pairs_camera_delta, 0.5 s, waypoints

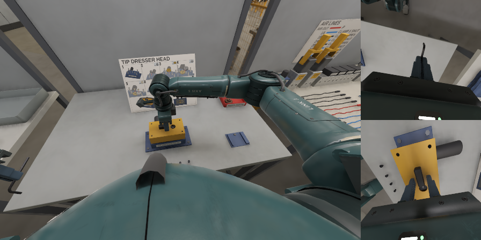R -64 25 546, 0 64 77, -18 -76 63, 30. L -459 153 328, 0 64 76, -98 14 -11, 4. Base. Head -10 50. Camera 1398, 0 -64 -77

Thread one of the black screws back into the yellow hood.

R: position x=-1 y=-7 z=-22 rotation rx=+0.1 ry=+0.0 rz=+0.1 grip=-9 | L: position x=+0 y=+0 z=+0 grip=-3 | base forward=+0 left=+0 turn_left=+0.0 | head pan=-0.1 tilt=-0.1
